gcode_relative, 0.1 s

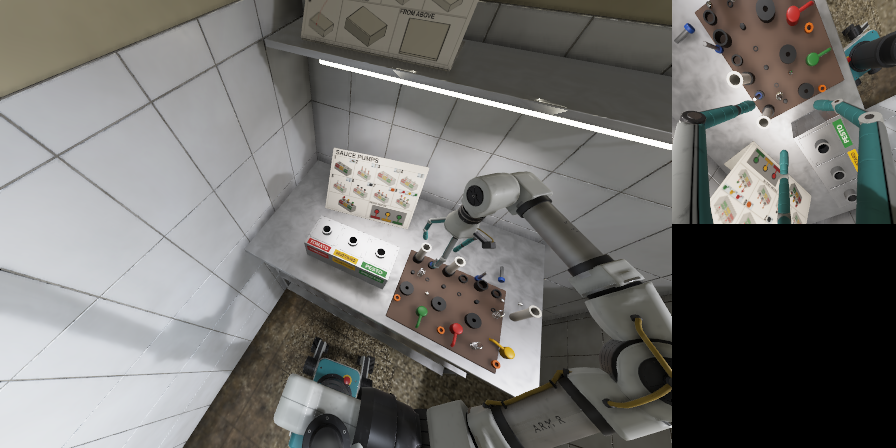R 546 -206 257, 0 0 -100, -35 94 0, 101, tips 0 -56 200, 50 29 200, -50 29 200. Base. Camera 136 14 930, 51 17 -85, 31 -95 0

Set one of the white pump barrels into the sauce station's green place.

G91 G1 X15.1 Y1.5 Z-15.8 A0.0 B-0.1 C2.1 S81.0
M100 (thumb) 0.0 4.7 0.0
M100 (index) -3.0 -1.4 0.0
M100 (middle) 3.0 -1.6 0.0
